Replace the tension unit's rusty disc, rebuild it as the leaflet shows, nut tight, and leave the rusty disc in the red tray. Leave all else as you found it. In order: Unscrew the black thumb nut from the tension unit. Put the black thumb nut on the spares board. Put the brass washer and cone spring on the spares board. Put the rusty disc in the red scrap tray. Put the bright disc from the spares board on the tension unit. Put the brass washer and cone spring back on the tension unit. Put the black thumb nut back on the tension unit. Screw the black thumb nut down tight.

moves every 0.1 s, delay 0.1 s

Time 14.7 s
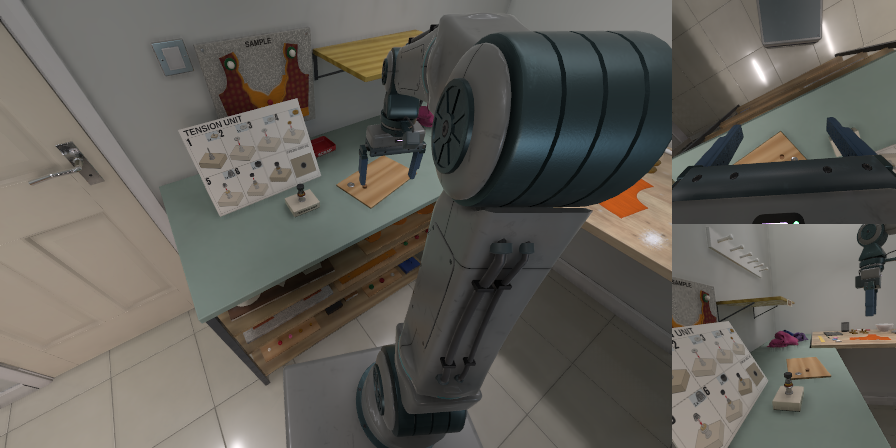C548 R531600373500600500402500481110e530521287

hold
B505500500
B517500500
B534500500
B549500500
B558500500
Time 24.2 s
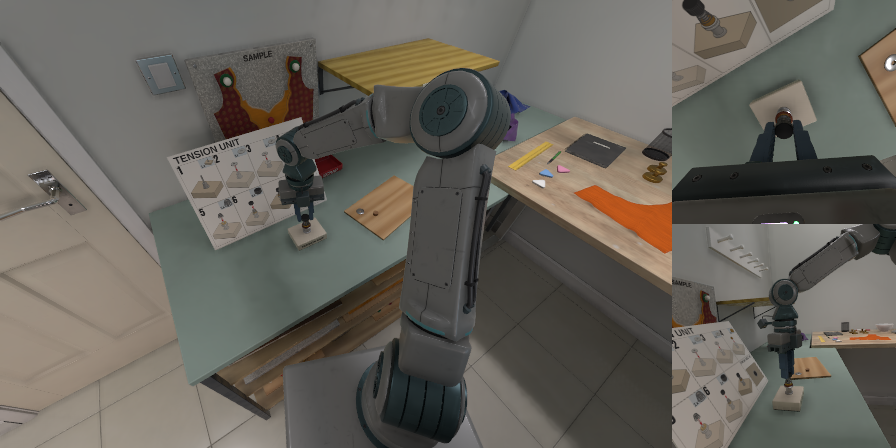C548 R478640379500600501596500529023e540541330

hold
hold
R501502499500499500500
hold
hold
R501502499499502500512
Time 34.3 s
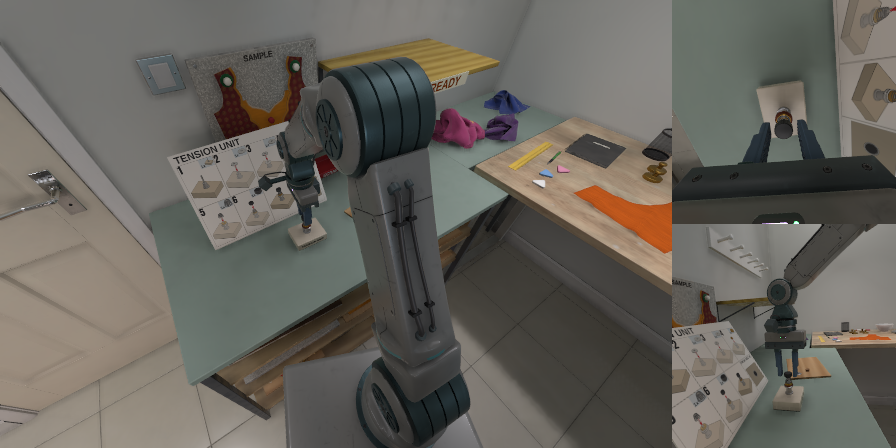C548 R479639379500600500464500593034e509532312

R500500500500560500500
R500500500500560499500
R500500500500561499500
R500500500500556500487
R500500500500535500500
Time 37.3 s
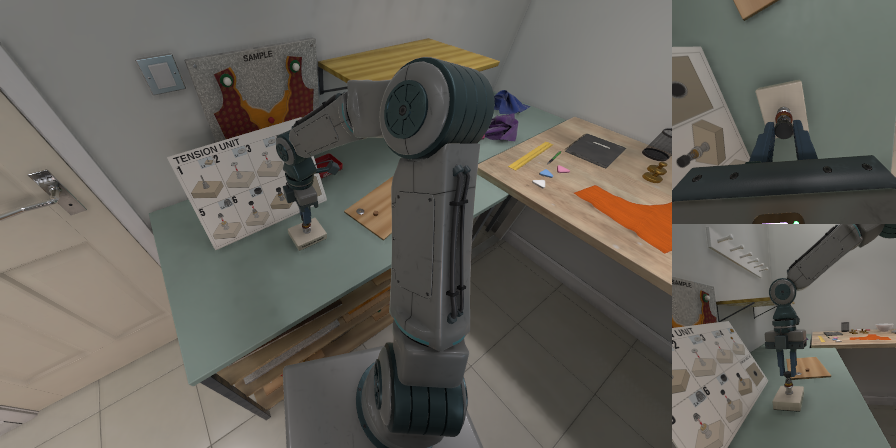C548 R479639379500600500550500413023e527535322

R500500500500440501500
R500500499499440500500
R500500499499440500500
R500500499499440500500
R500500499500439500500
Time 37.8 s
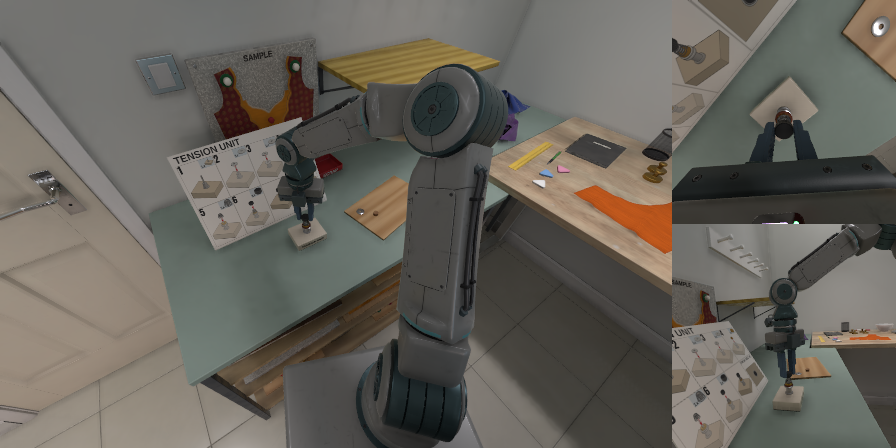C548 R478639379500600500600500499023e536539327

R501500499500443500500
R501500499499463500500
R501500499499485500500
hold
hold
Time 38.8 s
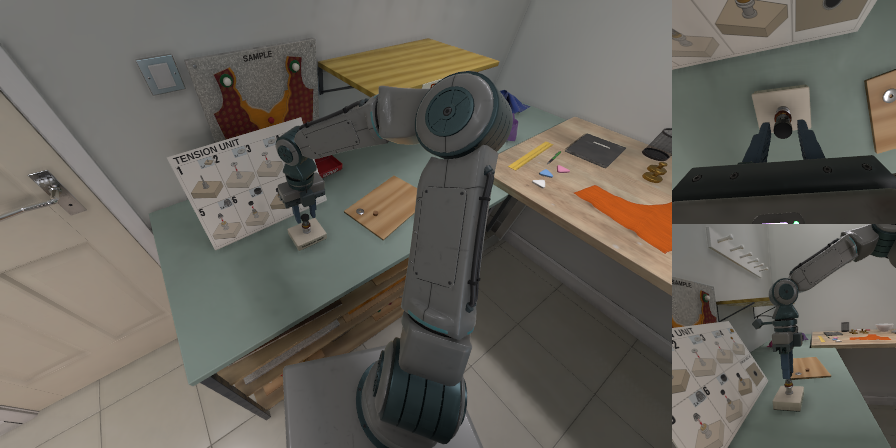C548 R478639378500600500592500539034e541542330

R500499500500560500500
R500499500500560500500
R500500500500560500500
R500500500500560500500
R500500500500560500500
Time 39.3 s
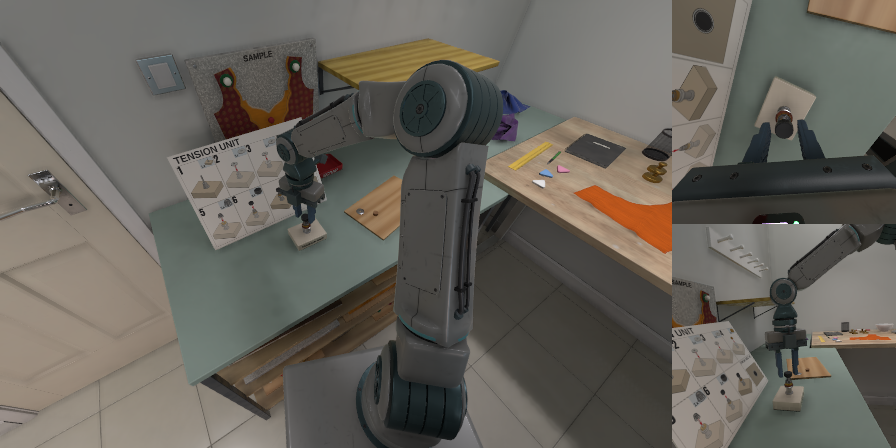C548 R478639379500600500581500441034e532537324

R500499500501560499500
R500500500500560499500
R500500500500560500500
R500500500500560500500e490497494
R501500500500560500500
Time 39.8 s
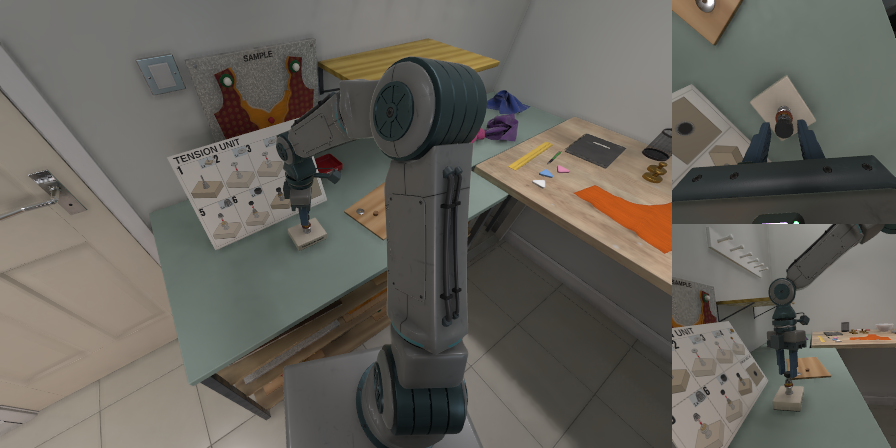C548 R478639379500600500491500400034e524534320

R500499500500561500500
R500500500500561500500
R499500500500560500500
R500500500500560500500
R500499500500560500500
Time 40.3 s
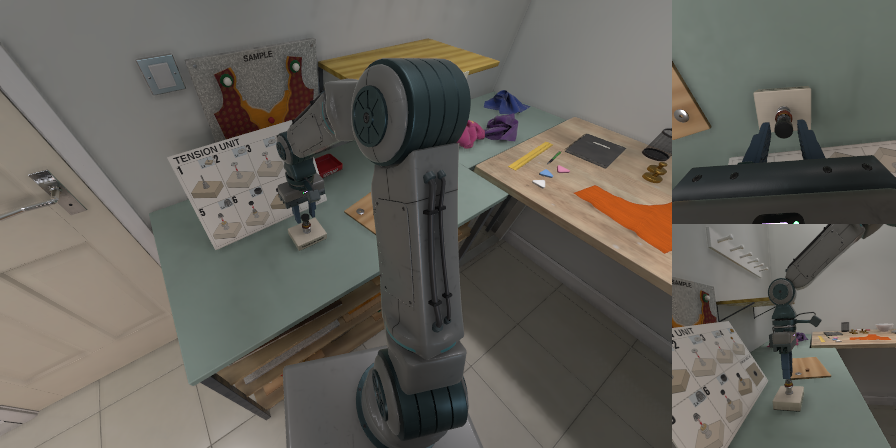C548 R478639379500600500410500457034e518532316

R500499499500560500500
R500500500500560500500
R500500500500560500500
R500500500500560500500
R500500500500560500500
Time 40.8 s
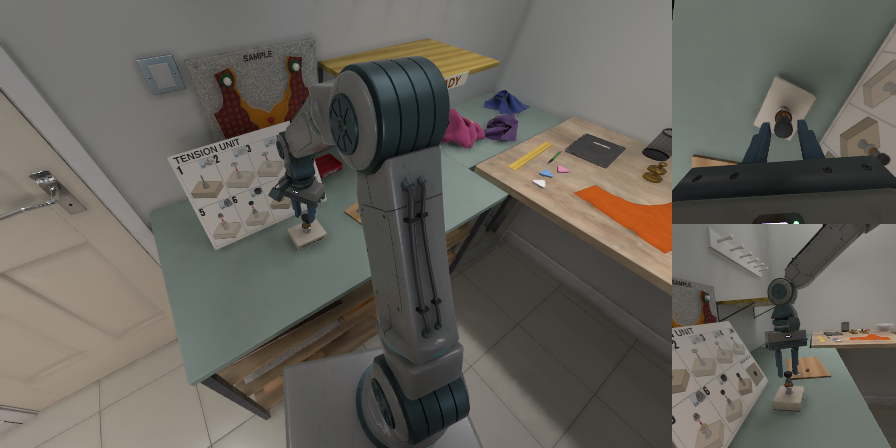C548 R478639379500600500417499556034e512532313

R500500500500560500500
R500500500500560500500
R500500500500560500500
R501500500499560500500
R500500500499560500500
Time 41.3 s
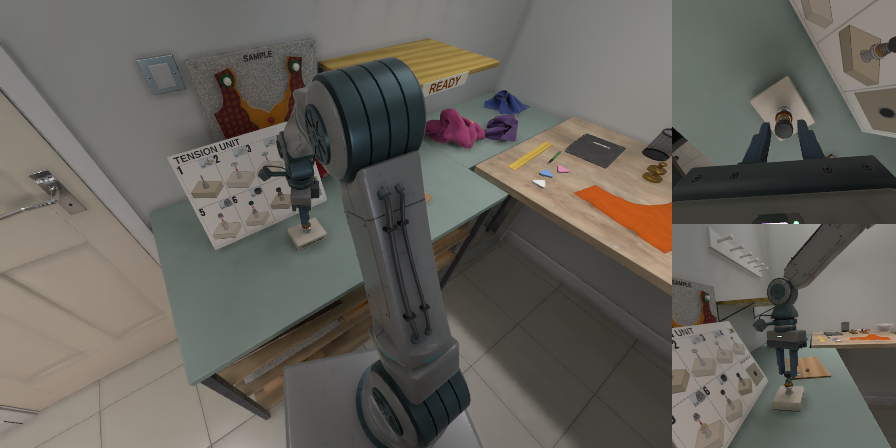C548 R478639379500600501505500600034e506532310

R500500500500560500500
R500500500500556499486
R500500500500536500500
R500500500500509500500
R500500500501477500500
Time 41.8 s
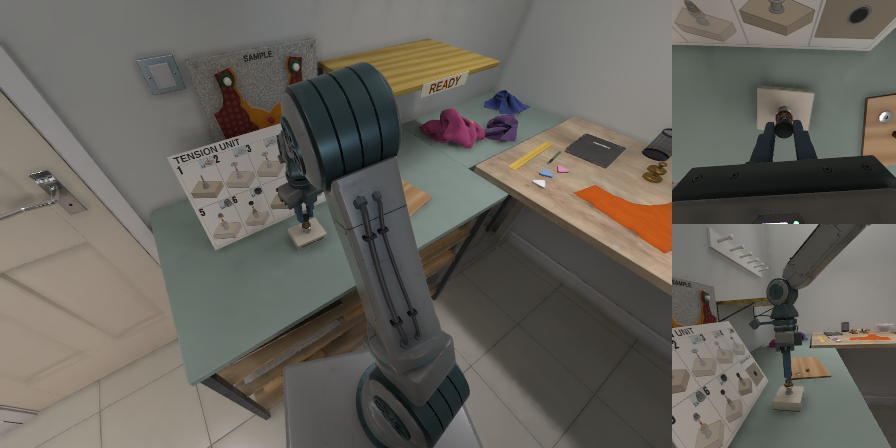C548 R479639379500600500577500564023e501532308

R500500500500454500500
R500500500500442500500
R500500500500439500500e516499507
R500500500500439500500
R500500500500440500500
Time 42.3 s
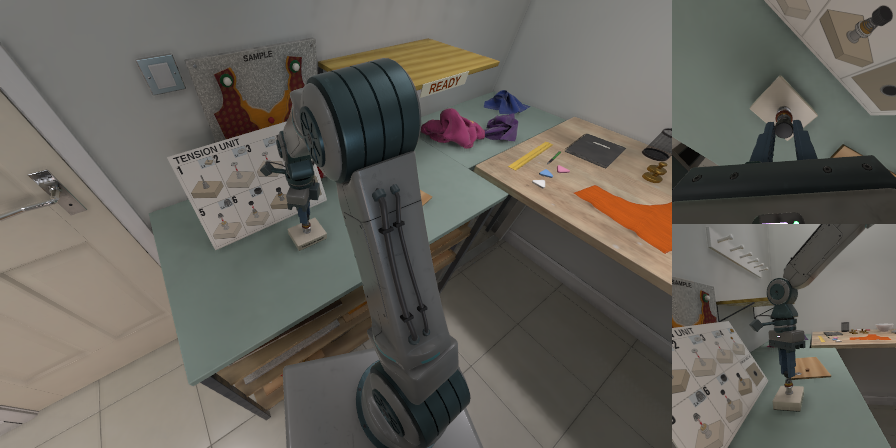C548 R479639379500600500506500600023e505532310

R500500500500440500500
R500500500500440501500
R500500500500440501500
R500500500500440500500
R500500500500440500500
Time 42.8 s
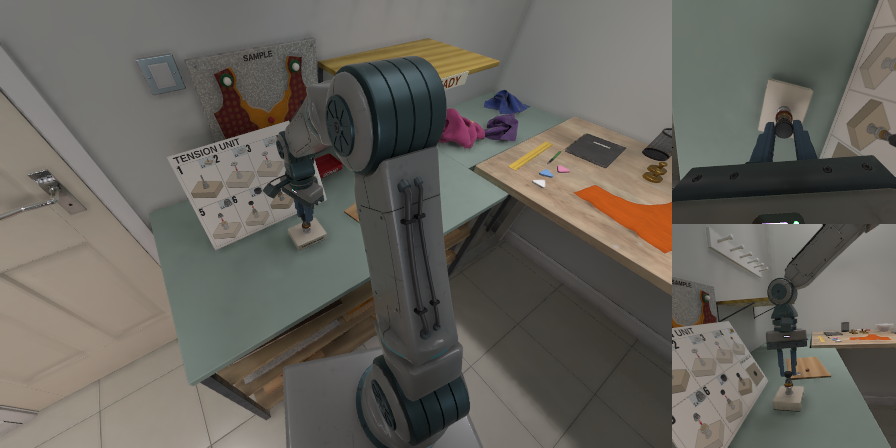C548 R479639378500600500417500556023e511531313

R500500500500440500500
R500500500500439500500
R500500500500439500500
R500500500500440500500
R500500500500440500500
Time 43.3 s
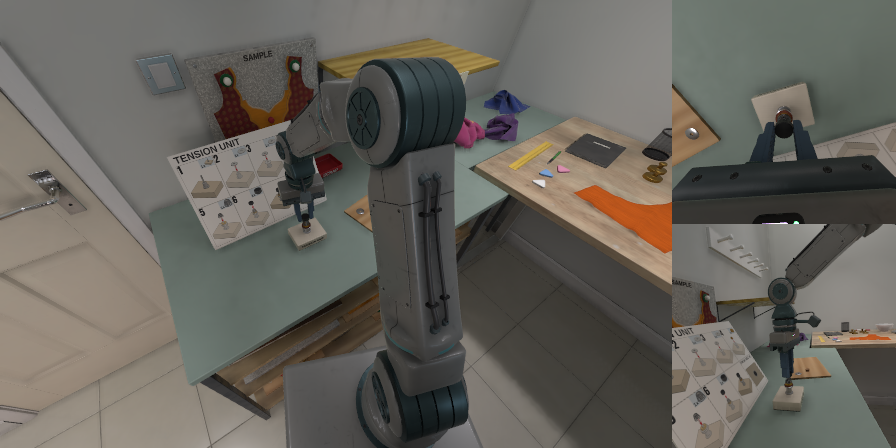C548 R478639379500600501410500457023e517532315

R500500500499440500500
R500500500499440500500
R500500500500440500500e516504509
R500500500500440501500
R500500500499440501500
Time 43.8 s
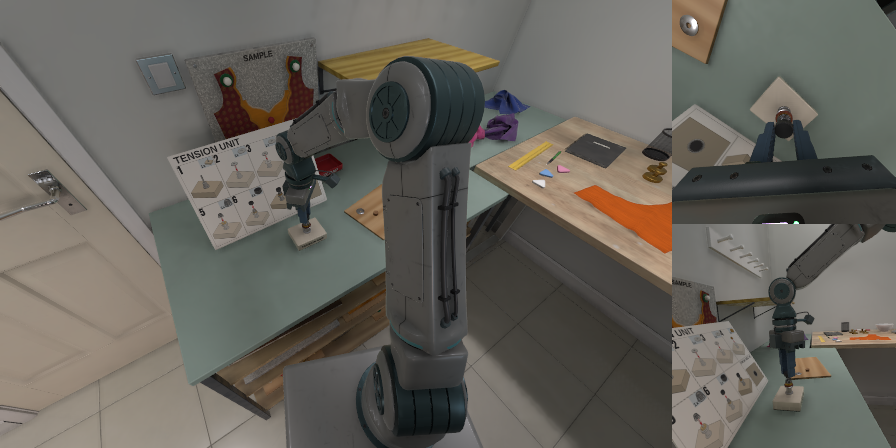C548 R479639379500600501490501400023e523533319

R500500500500440500500
R500500500500440500500
R500499500499440500500
R500499500499440500500
R500499500500439500500
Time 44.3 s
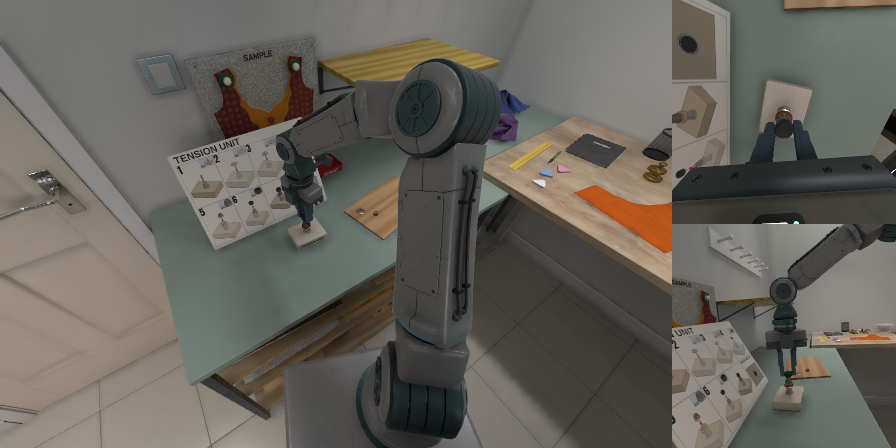C548 R478639378500600500580500441023e531536323

R500499500500439500500
R500499500499440500500
R500498500499440500500
R501498500499444500500
R501498500500463501500e515509509
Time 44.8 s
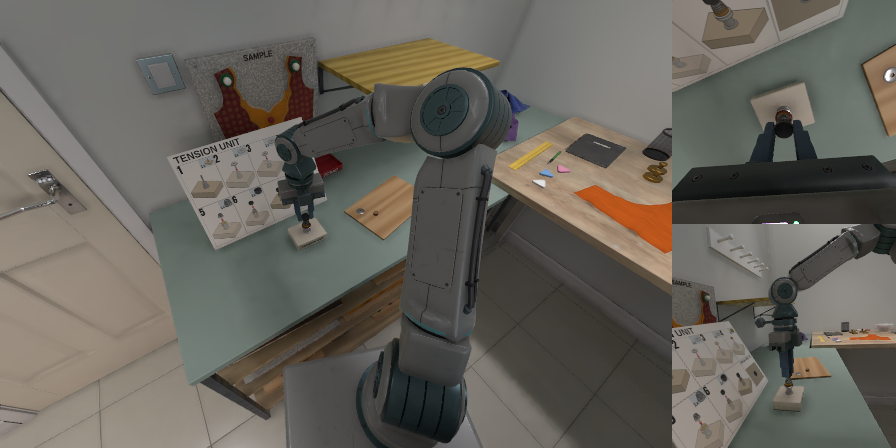C548 R478638378500600500592500539023e539540329

R500498500500484501500
R500498500500497500500
hold
hold
R500499500500502500512
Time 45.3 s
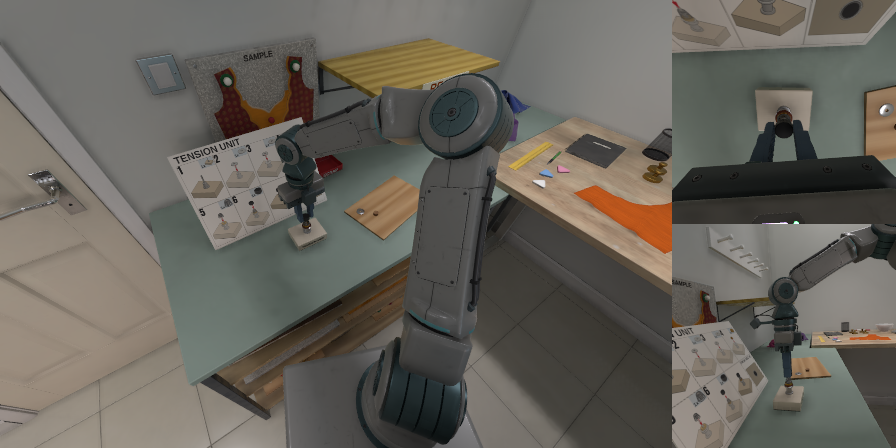C548 R479639379500600500581500559023e542543331

R500499500500508500500
R500500499500526500500
R500501499500545500500
R500500499500557500500
R500500500500560500500
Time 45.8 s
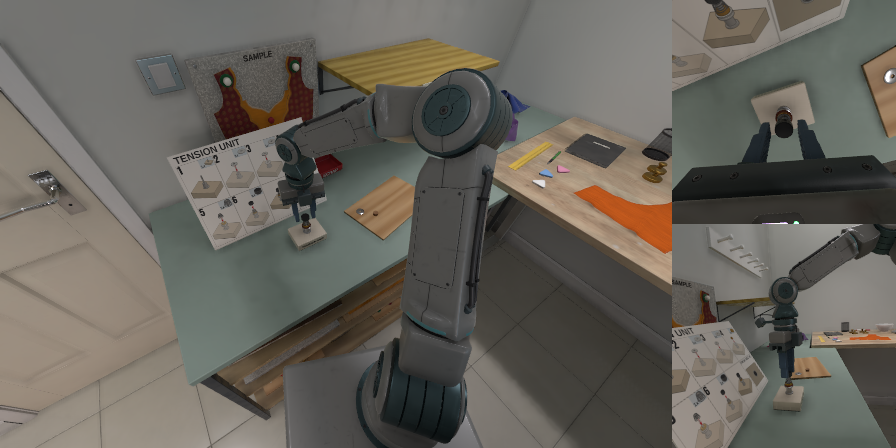C548 R478639378500600500598500521035e539541329

R500500501500560500500
R500500500500559500500
R500500500500559500500
R501500499500559499500
R500499500500560499500
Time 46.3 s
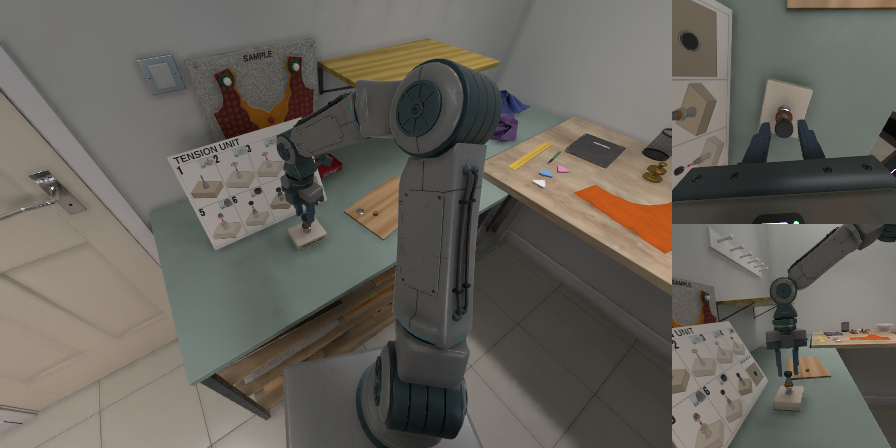C548 R478639379500600500569500427035e531536323

R500500500500560500500
R500500500501559500500
R500500500500559500500
R499499500500559500500
R500500500500560500500
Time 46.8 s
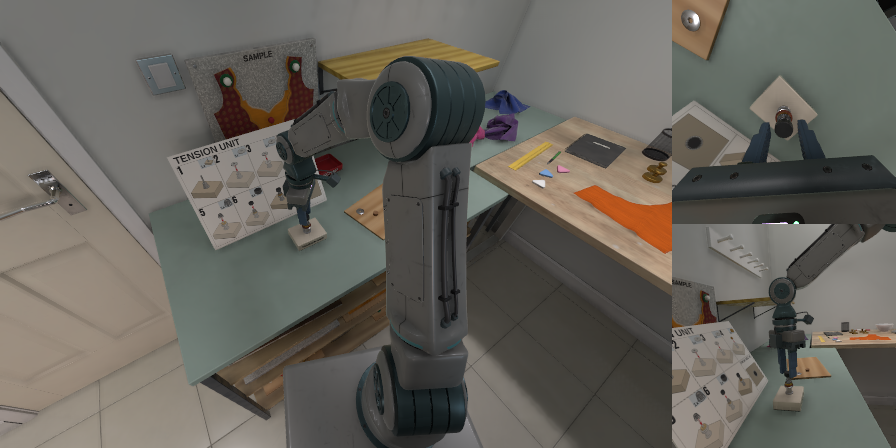C548 R478639379500600500473500404035e523533319

R501500500500560500500
R500500500500560500500
R500500500500559500500
R500500500500559500500
R500500500500559500500
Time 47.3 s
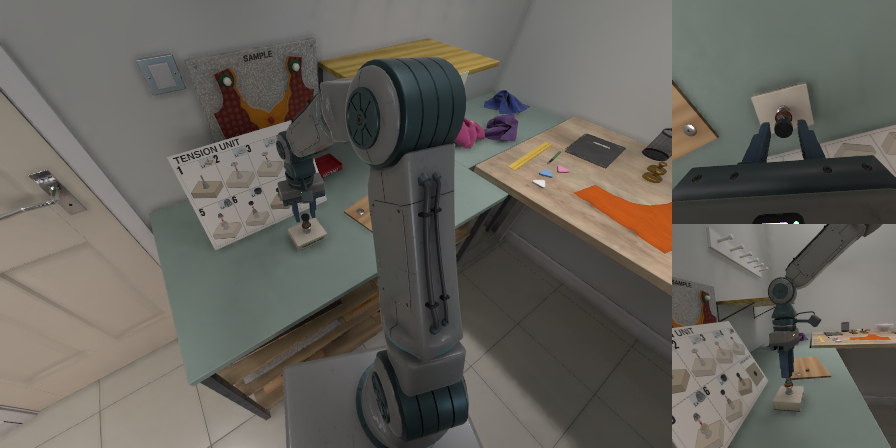C548 R479639379500600500404500473035e517532315

R500500500500560500500
R500500500500560500500e492500496
R500500500500559500500
R500500500500559500500
R500500500500555500486
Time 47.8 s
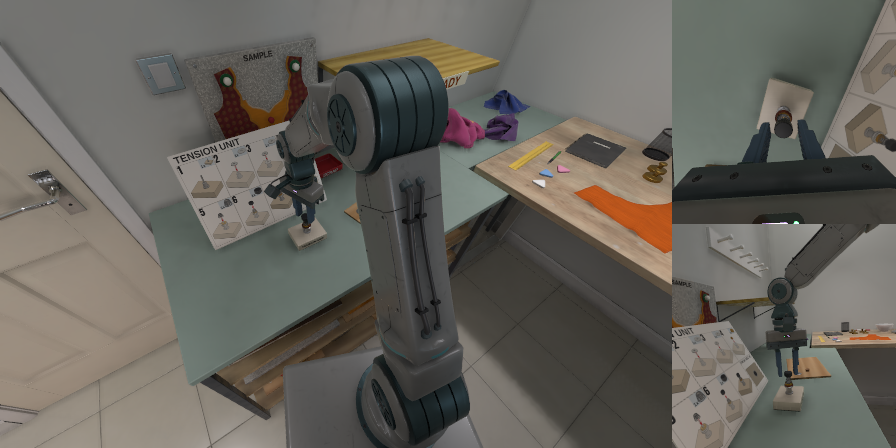C548 R478639379500600500426500568035e512531313

R500500500500535500500
R500500500500509500500
R500500500500477500500
R500500500500454500497
R500500500500443500500
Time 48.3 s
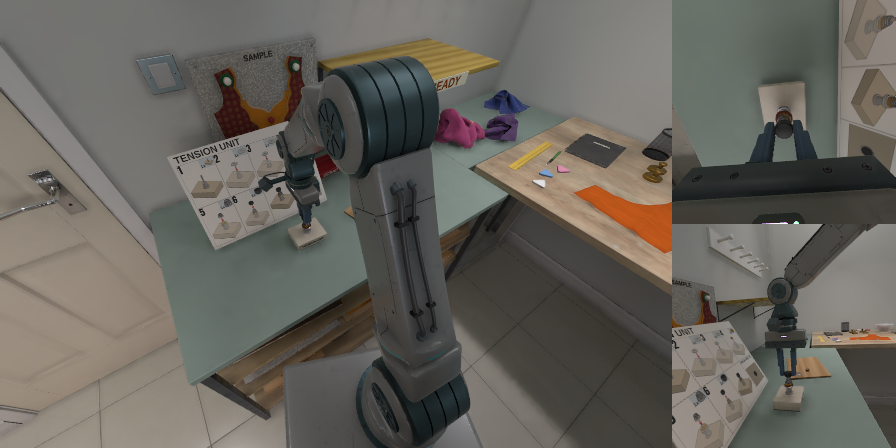C548 R479639379500600501442500581023e509531311

R500500500500441500500
R500500501500440500500
R500500501500440500500
R500500501500440500500
R500500501500440500500
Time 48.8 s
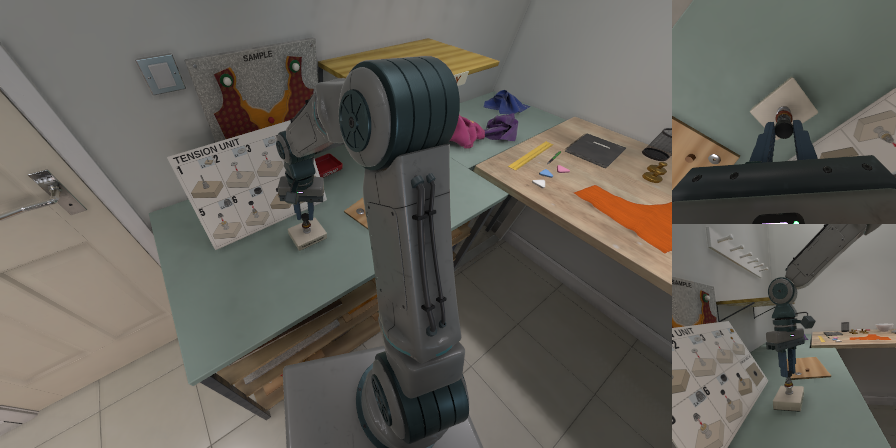C548 R479639378500600500400500493023e515532314

R500499501500440500500
R500499501500441500500
R499499501500441500500
R499499501500440500500
R499499500500440500500e516503509
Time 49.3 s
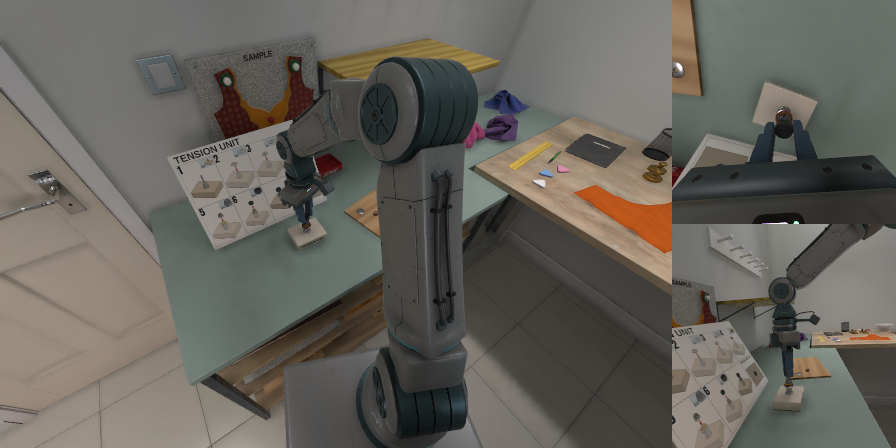C548 R479638379500600500454500411023e520532317

R499498500500440500500
R499498500500440500500
R500499500500444500500
R500500500500463500500
hold
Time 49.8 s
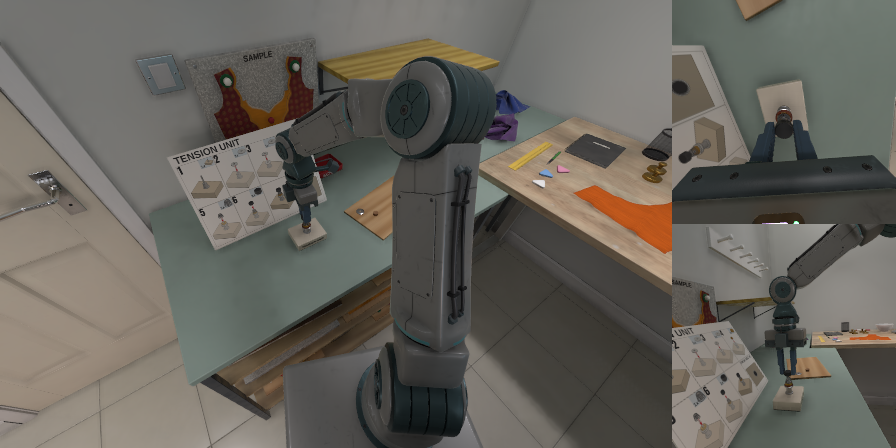C548 R479638379500600500549500413023e527534321

hold
hold
R500499500
R500497500
R500495500
R500495500
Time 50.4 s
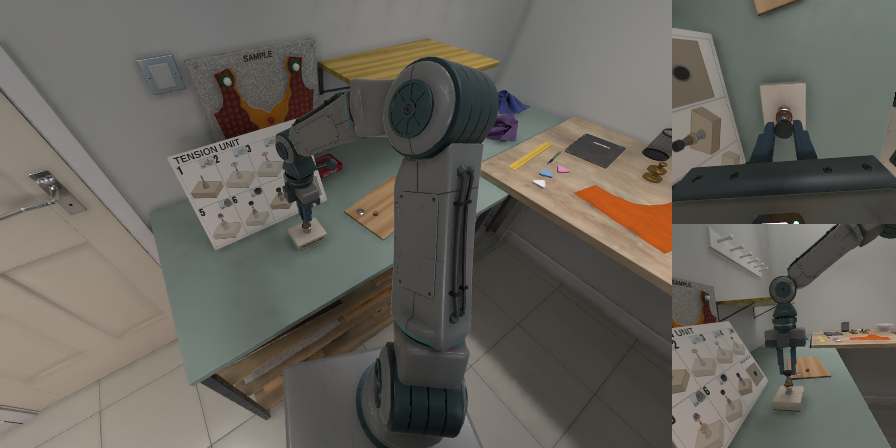C548 R478638379500600501554500416023e528535321

R500497500
hold
hold
R500497500
R501495500
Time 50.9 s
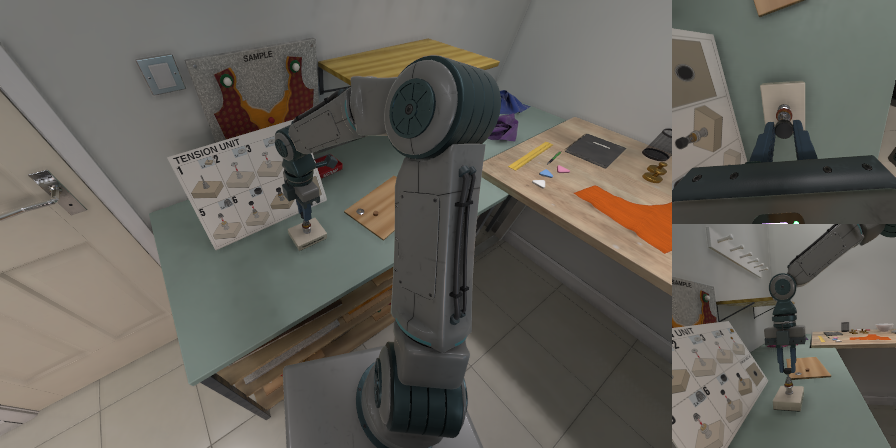C548 R478636379500600501554500416023e528534321

R507491500
R516489501
R529491503
R541497505499501500500
R550505507
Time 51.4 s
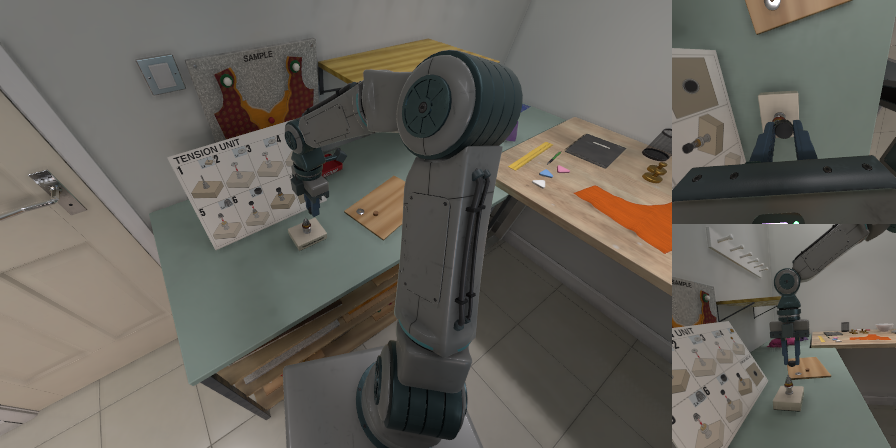C548 R486632379500600501554500416023e531532317

R553509507
R554513507500501500500
R553516507
R553520507
R551522507
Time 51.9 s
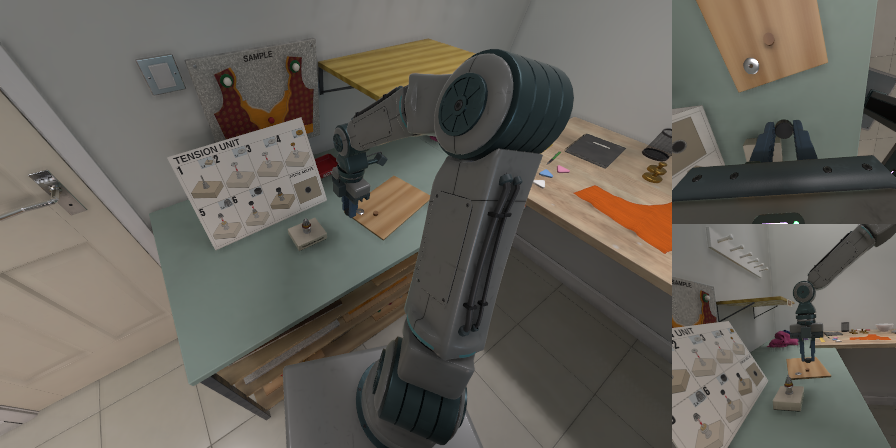C548 R513638383500600500552500415023e541531315

R548525506500501500500
R543528505
R532529504
R520527503501501500500
R509520501
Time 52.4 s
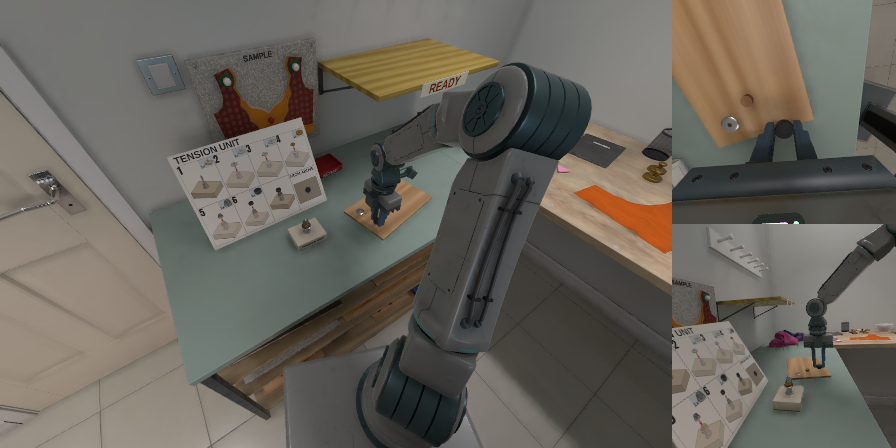C548 R533651385500600500551500414023e550536319

R503512500
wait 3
R500500500
hold
hold
R500501500
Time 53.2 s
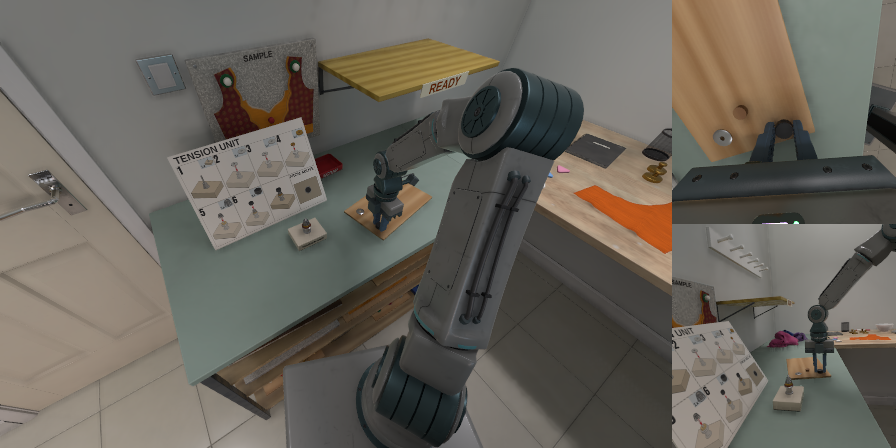C548 R535656385500600500551500414023e552538322

R500503500
R500505500
R500505500
R500500500
hold
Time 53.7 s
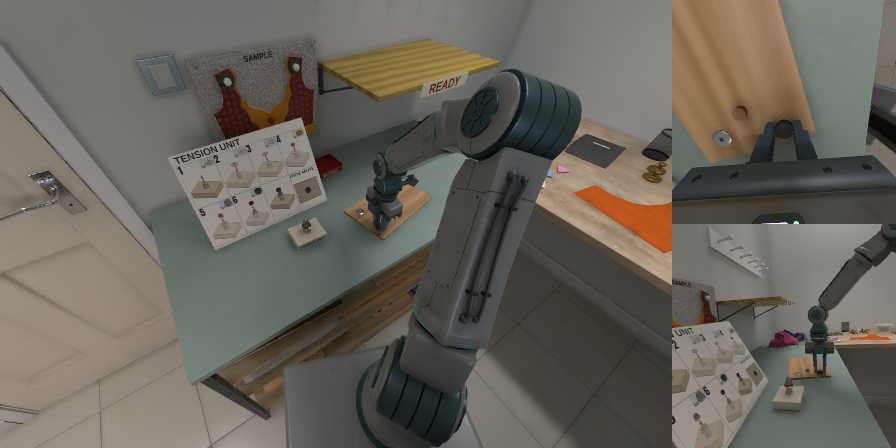C548 R534657386500600501551501414023e552539323

hold
hold
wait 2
R500500500500500500511
hold
hold
